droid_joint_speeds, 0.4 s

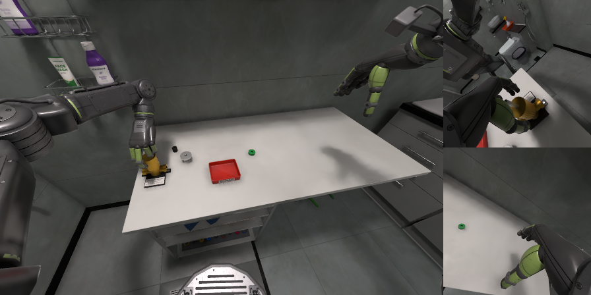R joints 101 66 -59 98 -99 98 -151, 475 -365 306, 0 0 -100, 100 0 0, 96, tips 15 -12 123, 21 106 124, 4 106 125, -13 107 122, -28 104 102. L joints 102 32 -110 64 124 -115 -148, 475 259 101, 0 1 -100, 100 0 0, 69, tips 15 -5 125, 24 -89 126, 7 -88 126, -10 -40 66, -21 -39 60. Torso joints 303. Camera 105 -3 492, 72 -1 -69, -2 -100 0

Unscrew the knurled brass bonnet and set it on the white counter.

[0.00, 0.00, 0.00, 0.00, 0.00, 0.00, 0.00, 0.00, 0.000, 0.000, 0.000, 0.000, 0.000, 0.000, 0.000, 0.000, 0.000, 0.000, 0.000, 0.000, 0.000, 0.000, 0.000, 0.00, -0.03, -0.04, 0.02, -0.04, 0.01, -0.12, 0.30, 0.000, -0.005, 0.000, 0.000, 0.007, 0.000, 0.000, 0.006, 0.000, 0.000, 0.000, 0.000, 0.000, 0.000, 0.000, 0.000]
